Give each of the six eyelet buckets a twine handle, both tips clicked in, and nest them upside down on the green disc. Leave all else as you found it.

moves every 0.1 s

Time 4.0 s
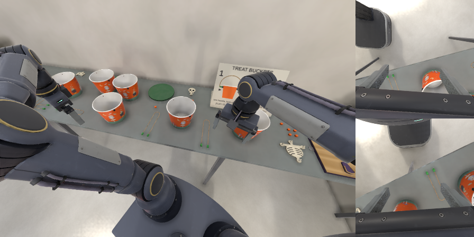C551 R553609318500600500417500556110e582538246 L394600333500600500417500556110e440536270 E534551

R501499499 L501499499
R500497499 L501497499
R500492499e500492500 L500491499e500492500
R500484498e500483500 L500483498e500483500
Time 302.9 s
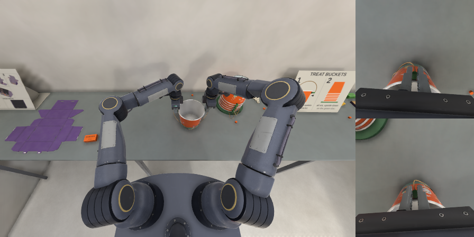C554 R549662381500600500505500400010e582569319 L498662379500600500495500600010e433604335 E500554

R502499499501500499516 L498499499500500500520
hold
hold
R501499499500500500500
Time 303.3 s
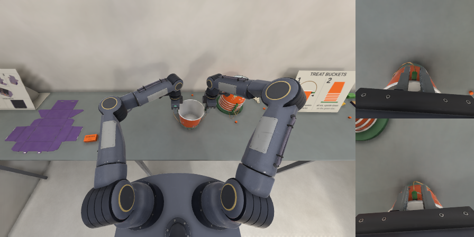C554 R549662381500600500505500400026e582569318 L497662379500600500495500600027e433604335 E500554

hold
hold
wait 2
R500496499 L499497499
R506480499 L498486499
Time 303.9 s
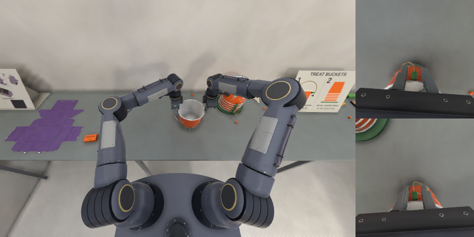C554 R550662381500600500505500400026e582569318 L497662379500600500495500600030e433604335 E500554

R512463499500501501500e508489488 L498474498500500500510e500490499
R511463497499506502500e509490489 L505469493502500500500e502487499
R505474495497511504500e505494493 L513474486504500500500e504487499
R500484496496515505500e502497497 L525485478507500501500e508489500
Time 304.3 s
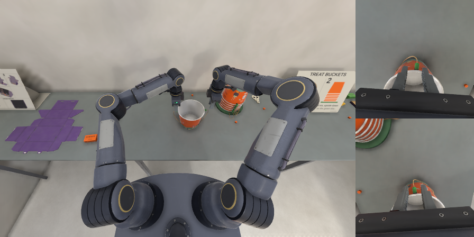C554 R553649381497600499497499400026e585564314 L500652377500600503496497600030e433599334 E500554

R498489496496517506500e503499498 L533497473509500501500e513494501
R497489496496519507500e504499497 L539502470510500500500e518495502
R497489495496519507500e504499496 L539503469510500500500e522495502
R496489495496518506500e504499496 L539502469509500500500e526495502
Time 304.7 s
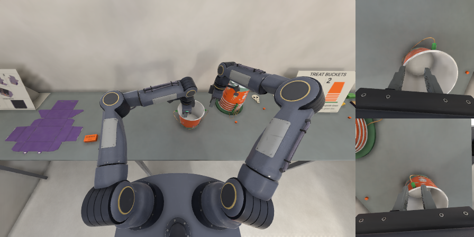C554 R553645380488599495475492403026e586563312 L512651367499599514495486599040e439596335 E500554

R496490496497517506500 L536502471508500500500e528496502
R497494497498511504500 L523501481506500500500
L508500492
hold
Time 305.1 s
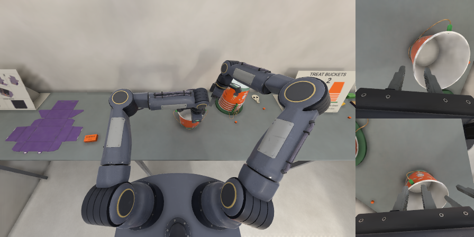C554 R551643379481598494458486410026e587562311 L524652358499597525495475597040e447594335 E500554

R498499499500500500500
hold
hold
R498495497499507502500 L499512502
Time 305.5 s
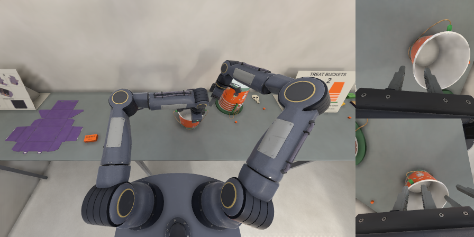C554 R551643378480598494457486411026e587562311 L524652358499597524495476597040e447594335 E500554

R496491496497515505500 L499525504
R496489496496519506500 L499532506e502521504
R495490496496518507500 L499527505500500500460
R495489496496519507500 L499517503
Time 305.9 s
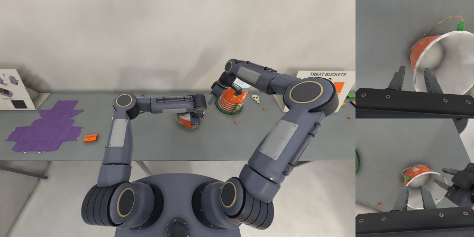C554 R550639377470595495437477426026e589561308 L524665361498597524495476597040e447601336 E500554

R495488496496519507500 L499506501
R495489496496518506500
R496490496497517506500
R497493497498511504500
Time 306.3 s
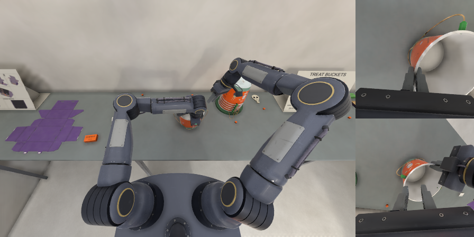C554 R548635376462592499423468444026e590558304 L524665361499597524495476597004e447601336 E500554

hold
hold
hold
R498495497496506503500 L498478498500500499500
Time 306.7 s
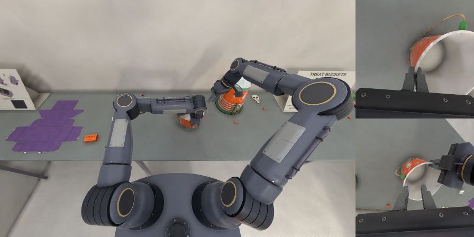C554 R548634376461592499423467446026e591557304 L524665361498597524495476597004e447601336 E500554

R496491495492513505500 L497458497500500497500e492480496
R496488494490516506500 L495452495500501493500e482481495
R495488494490516506500 L492462493500501490500e473489495
R495489496489515507500 L489468492501501488500e468492494
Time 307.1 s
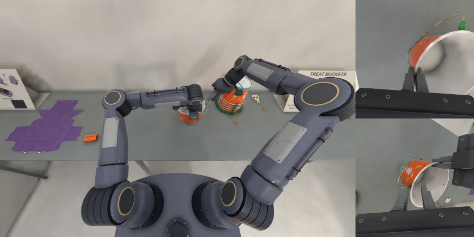C554 R547630374454589497417455466026e591557303 L522649359507597524494476597004e441594335 E500554

R495489495489515507500 L489468491501501488500e466494493
R495490495489515506500 L489470491500501488500e467497492
R496488495489516506500 L489471491500501487500e468499491
R496489495489516507500 L490478491500501487500e469503491
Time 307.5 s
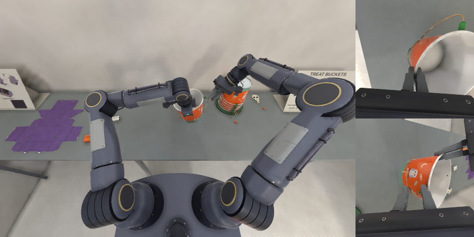C554 R545625373443582494418443497026e592556302 L518635356527593525491477597004e427592331 E500554

R496488496490515507500 L492486492500501488500e473510493
R496489495490515507500 L494491494500501488500e474513493
R495489496489515506500 L495494495500501487500e475517493
R496489496489515506500 L496495495500500487500
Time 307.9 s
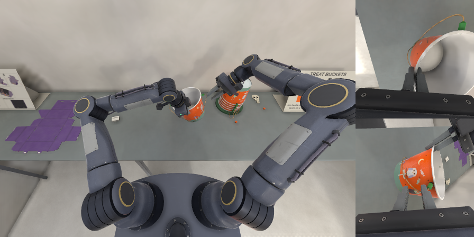C554 R543621371435576495426437523026e593555299 L515632354543587524488479597004e416597328 E500554

R496488496489515507500 L495496495500500487500
R496488496490516507500 L495496494501500488500
R496489496489515506500 L495496494501501488500
R496489495488513506500 L495496494500501487500
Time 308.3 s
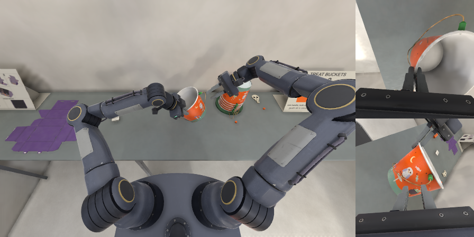C554 R542617370428569499439437548026e593553296 L514631352558578524485481597004e406604324 E500554

R496489495486511507500 L494496495500500487500
R496488495485510507500 L494496495500500487500e481526488
R496488495484510507500 L494496494501501488500e484529488
R496488495484510506500 L494496494501501488500
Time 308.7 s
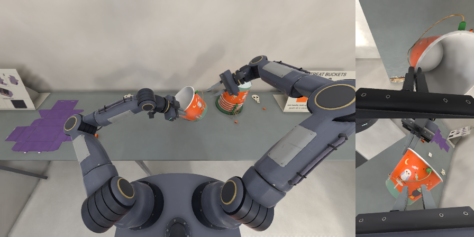C554 R541612369421561496454445569026e594553296 L511629350571567524483483597004e399614319 E500554

R497488494484510506500 L495495494500500487500
R497488495484510507500 L494495495500500487500
R497489495484510507500 L494496495500500487500
R497489496484509507500 L494496494500500487500
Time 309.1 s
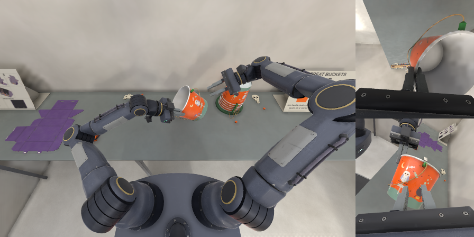C554 R540608367415553495469459586026e594553295 L509627348582552524480487597004e393625313 E500554

R496488495484509507500 L495496494500500487500
R496488495484510507500 L495495494500500488500e495531484
R497488495484510506500 L494495495500500488500
R497488496484510506500 L494495495500500487500
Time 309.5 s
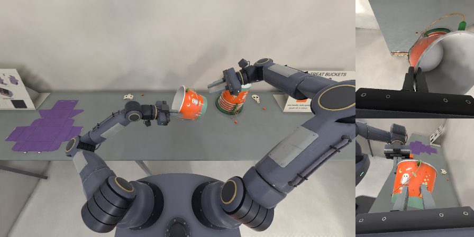C554 R538603366410543496485478596026e594552294 L507626346590537524478491597004e390637306 E500554

R497488496484510507500 L494496495500500487500
R497488496485510507500 L494496494500500488500
R494489496486509506500 L493495494500500488500
R478491496491505504500 L493495494500500487500e500525479
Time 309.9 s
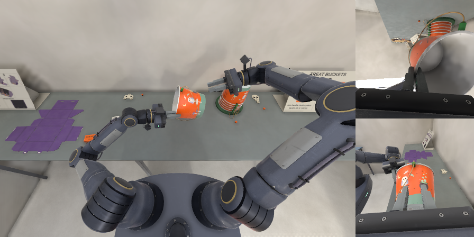C554 R536599365406535500500499600026e594550291 L504624344595521524476495597004e389649298 E500554

R461493495496502502500 L493495495500500487500e498519479
R451493495 L493496495500500487500e497515479
R450493495 L494496495501500489500e498514481
R450494495 L496497496501500493500e500510489
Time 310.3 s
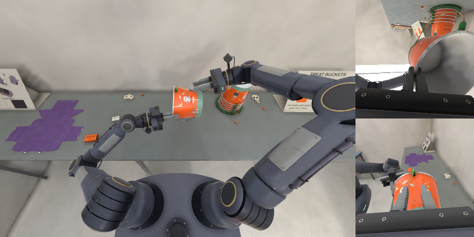C554 R516596363406534500500501600026e590548292 L501623343597504525476499597004e388656289 E500554

R453495495
R472497496
R489498497
hold
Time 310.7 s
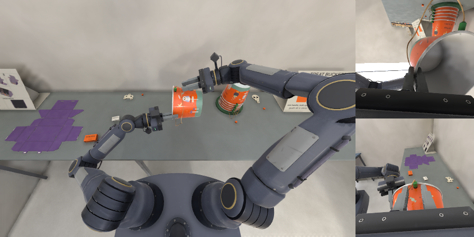C554 R506595362406534500500500600026e586547293 L501622343597504524476499597004e388657288 E500554

R501499499
hold
hold
hold
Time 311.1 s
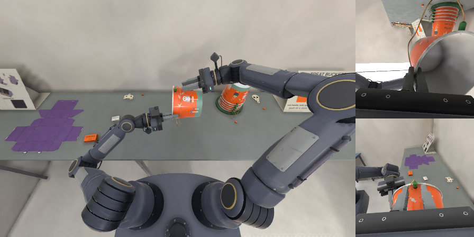C554 R506595362406534500500500600026e586547293 L501622343597504524476499597004e388657288 E500554

R502500499 L501500499
hold
hold
R500499499
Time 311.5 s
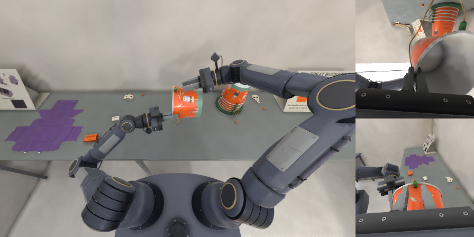C554 R507595362406534500500500600026e587547293 L501623343597504524476499597004e388657288 E500554

hold
hold
hold
B500498500
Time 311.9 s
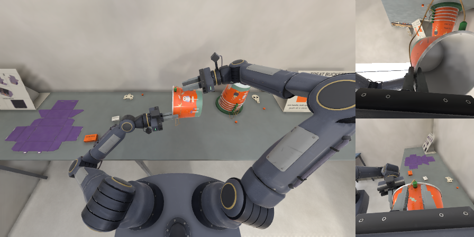C554 R507595362406534500500500600026e587547293 L501623343597504524476499597004e388657288 E500554

B500488500
B499473500
L504499498500500500500 B498458500
L505499498 B498447499
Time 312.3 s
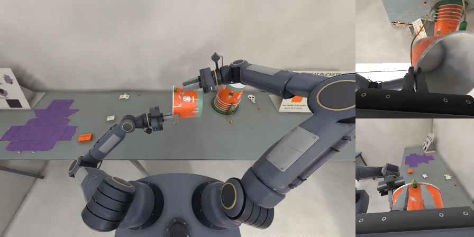C554 R507595362406534500500500600026e585547293 L502622343597503524476499597004e386657289 E500554

B498441499
B498440500
B499444500
B499453500
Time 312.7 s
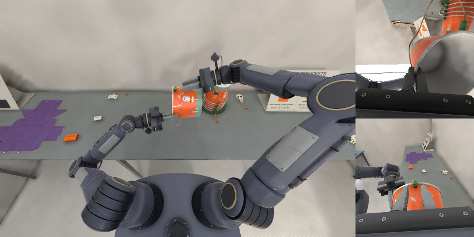C554 R507595362406534500500500600026e583547293 L501623343597504524476499597004e385657288 E500554

B499466500
B499483500
hold
hold
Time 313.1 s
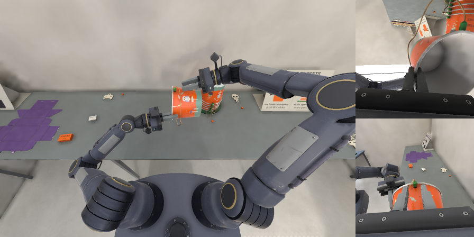C554 R506595362406534500500500600026e586547293 L501623343597503524476499597004e388657288 E500554

hold
hold
hold
hold
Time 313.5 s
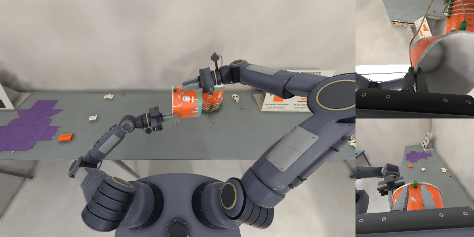C554 R507595362406534500500500600026e586547293 L501623343597504524476499597004e388657288 E500554

hold
hold
hold
hold
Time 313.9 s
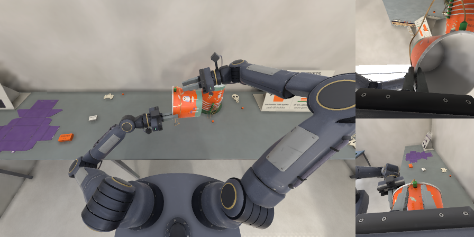C554 R507595362406534500500500600026e587547293 L501623343597503524476499597004e388657288 E500554

hold
hold
hold
hold
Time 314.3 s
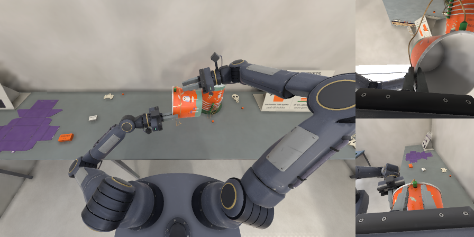C554 R507595362406534500500500600026e587547293 L501623343597503524476499597004e388657288 E500554

hold
hold
hold
hold
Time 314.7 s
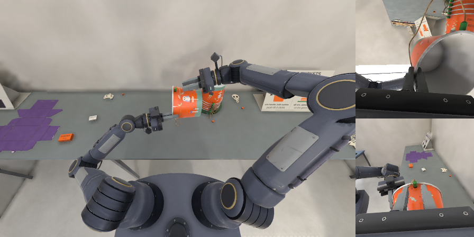C554 R507595362406534500500500600026e587547293 L501623343597503524476499597004e388657288 E500554

hold
hold
hold
hold
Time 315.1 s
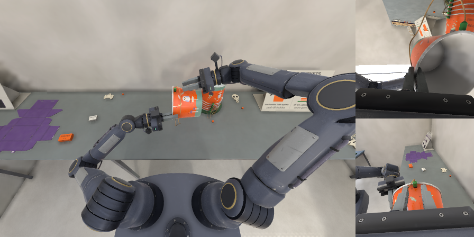C554 R507595362406534500500500600026e587547293 L501623343597503524476499597004e388657288 E500554

R489504499500500501500
R478509499500500502500
R473510498
R478507499
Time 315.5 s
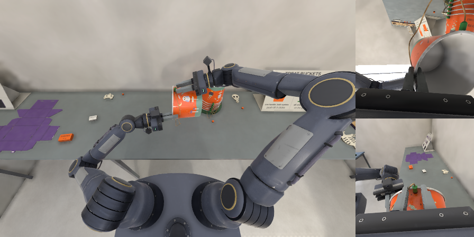C554 R499599362405532500500500600026e585548297 L501623343597503524476499597004e389657288 E500554

R488503498
R496501499
hold
R500499499500500500474
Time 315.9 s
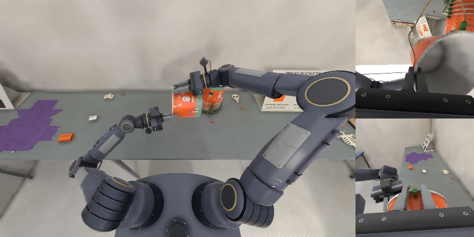C554 R496599362405532500500500600026e584549298 L501623343597503524476499597004e388657288 E500554

hold
hold
hold
hold
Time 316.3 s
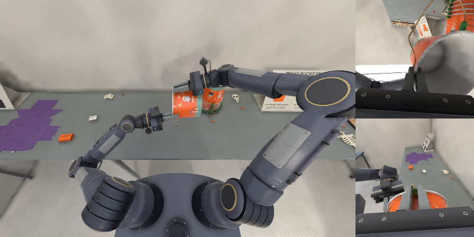C554 R496599362405532500500501600011e584549298 L501623343597503524476499597004e388657288 E500554

hold
hold
hold
hold
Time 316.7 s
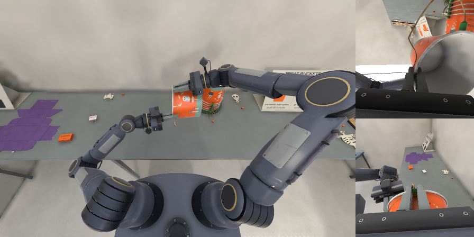C554 R496599362405532500500501600011e584549298 L501623343597503524476499597004e388657288 E500554

hold
L500499499500500500532
hold
hold
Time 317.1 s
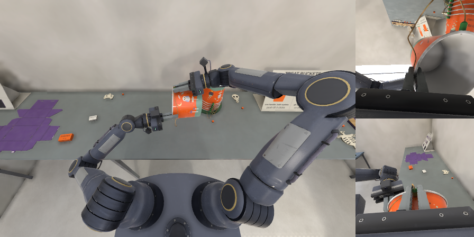C554 R496599362405532500500501600011e584549298 L501622343597504524476499597011e388657288 E500554

hold
hold
hold
hold
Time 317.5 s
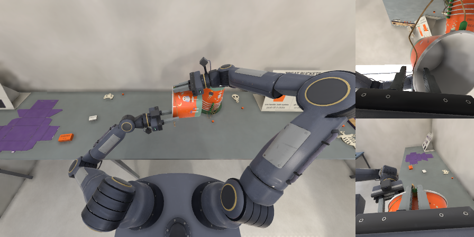C554 R496599362405532500500501600011e584549298 L501622343597503524476499597036e388657288 E500554

hold
L499500498
L484500495e489496485
R501500498 L464499491e483498468
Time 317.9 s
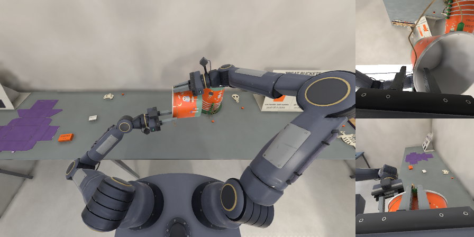C554 R496599362405532500500501600011e584549298 L497623342597504524476499597036e387657286 E500554

R510503497501495495500 L459502492500500505500e482492469
R523506495501490490500 L467506496499502511500e483482484
R532509496502487486500 L477510501498503517500e482469499
R533510496502487485500 L482511503497502519500e484464506
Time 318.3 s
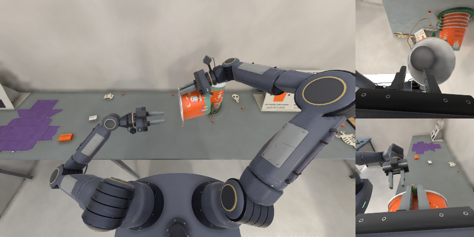C554 R506602361412545488487499599011e584549298 L484626341595520522478497598036e379650278 E500554

R533509495503486485500 L483512503497502520500e486461508
R533509494503486486500 L483513504498503520500
R533509495504486486500 L483513504498503520500
R533509496504486486500 L483513505497502520500
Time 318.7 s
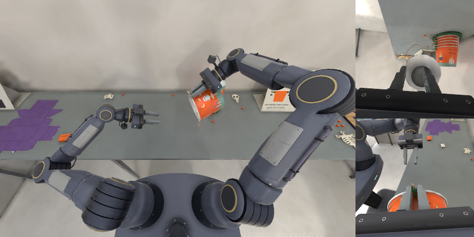C554 R519606359426563475468499595011e582549300 L477631343587547518483495598036e374634281 E500554

R533508496505486486500 L482512504497502520500
R533508496506486486500 L481512504498502520500
R534508496507486487500 L481512504498502520500e502466513
R533508496507486487500 L482512504497502520500e502469512
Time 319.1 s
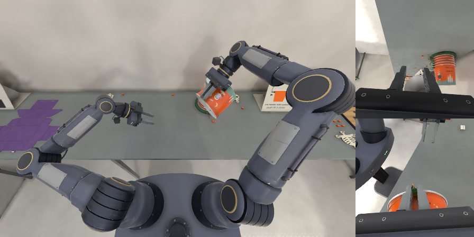C554 R533609358445577469450499586011e581549301 L469636345571570513487495599036e373619285 E500554

R534508497508487487500 L481511504497502520500e505468513
R534507498509486488500 L480511504497503520500e506469513
R534507498509486489500 L481510504498503520500
R533507498509487489500 L481510505498502520500
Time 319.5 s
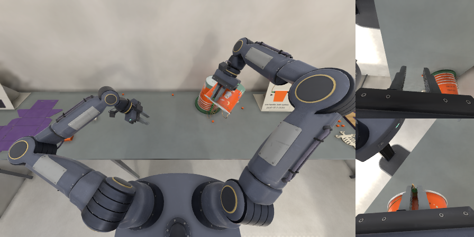C554 R547613358465589470434499575011e581548299 L461641347549587508492495600036e375606290 E500554

R533508498510487489500 L480511504498502520500
R534507499511486489500 L479510504497502520500
R533506500511486490500 L480509504497502520500e513478515
R533507500511487491500 L480508505498502520500e514482516
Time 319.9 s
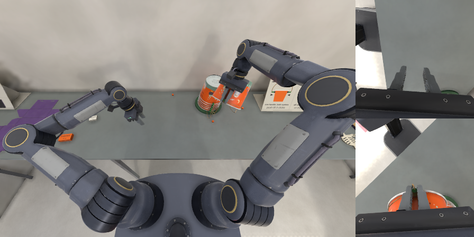C554 R560616358483596479420499560011e582545295 L452645349523597503496498600036e380596295 E500554

R533506500512487491500 L479508504498503520500e515484516
R533506500513486491500 L479508504498503520500
R531505500513486493500 L486505502498502514500
R532506501513486494500
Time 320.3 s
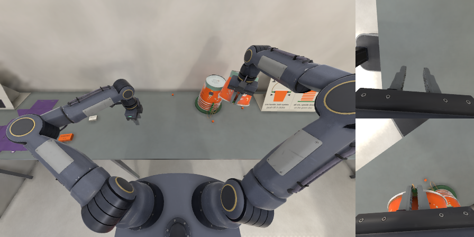C554 R573619358497600495410499543011e584542287 L445648351500600500500500600036e385590300 E500554

R532505501514487494500
R530505501514487494500
R530505501514487495500
R531505501514486496500
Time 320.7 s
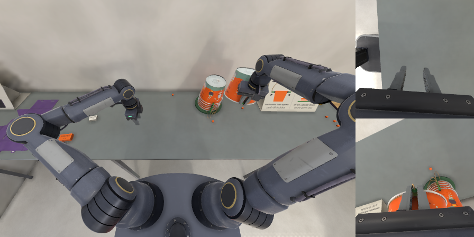C554 R586622360503599514403500525011e586539278 L445648351500600500500500600036e385589301 E500554

R530504501515487497500
R530504501515487497500
R530504501515487498500
R528504501514487499500
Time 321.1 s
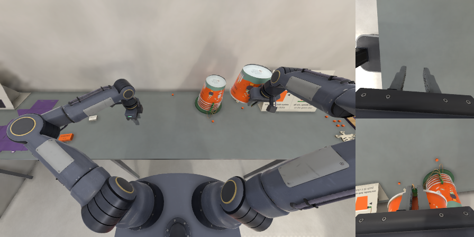C554 R598624361502594535400499506011e587538269 L445648351500600500500500600036e385589301 E500554

R520502501510491499500
hold
hold
R499499499
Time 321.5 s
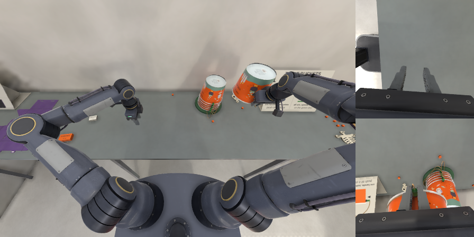C554 R602624361500592540400500501011e588538267 L445648351500600500500500600036e385589301 E500554

hold
hold
hold
hold
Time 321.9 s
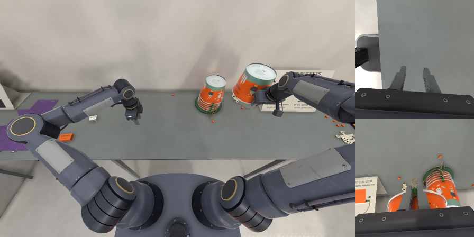C554 R602624361500592540400500501011e588538267 L445648351500600500500500600036e385589301 E500554

hold
hold
hold
hold
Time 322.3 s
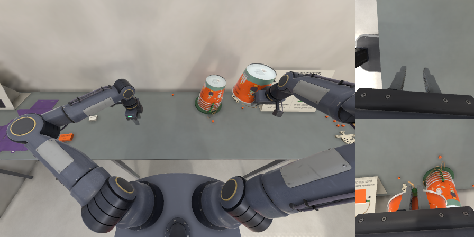C554 R602624361500592540400500501011e588538267 L445648351500600500500500600036e385589301 E500554

hold
hold
hold
R491501520
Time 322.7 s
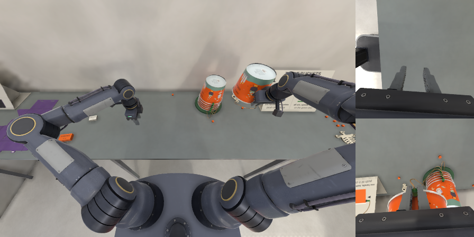C554 R602624361500592540400500501011e588538267 L445648351500600500500500600036e385589301 E500554

R482502540
R476505553
R477505552500500500500 L500500500
R481506552
